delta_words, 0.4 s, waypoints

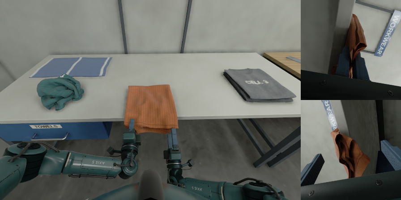R 105 568 373, -2 -34 94, -2 94 34, 110. L -87 505 399, -1 -3 100, -1 -100 -3, 7. Base. Head 0 42. Camera 1336, 0 67 74, 100 0 0

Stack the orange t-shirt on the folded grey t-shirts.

R left 1 up 17 away 45 tipaway 0 L right 0 close 2 B500500500 E500500
